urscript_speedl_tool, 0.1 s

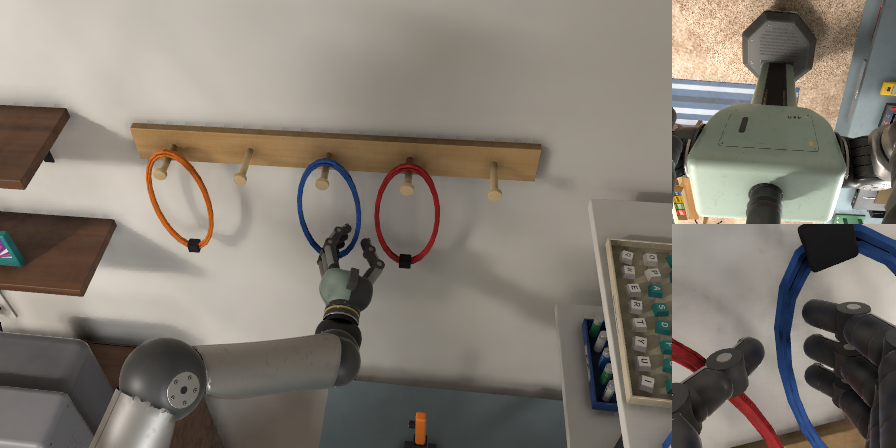R -13 937 803, 14 0 99, -94 -30 14, 24, tips 0 -21 145, 23 20 146, 0 20 146, -23 20 146. L -558 583 405, 0 100 0, 99 0 -14, 126, tips 0 76 145, 23 -74 147, 0 -74 147, -23 -74 147. Camera 2263, -4 74 67, 100 5 0

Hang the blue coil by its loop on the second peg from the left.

speedl(in_tool([0.002, 0.002, 0.004, 0.00, 0.00, 0.00]), a=5) # right
rq_move(222) # right
set_thumb([0.000, 0.018, 0.000]) # right
set_index([0.000, -0.011, 0.000]) # right
set_middle([0.000, -0.011, 0.000]) # right
set_ring([0.000, -0.011, 0.000]) # right
speedl(in_tool([0.005, -0.003, 0.001, 0.00, 0.00, 0.00]), a=5) # left
rq_move(0) # left
set_thumb([0.000, 0.000, 0.000]) # left
set_index([0.000, 0.000, 0.000]) # left
set_middle([0.000, 0.000, 0.000]) # left
set_ring([0.000, 0.000, 0.000]) # left
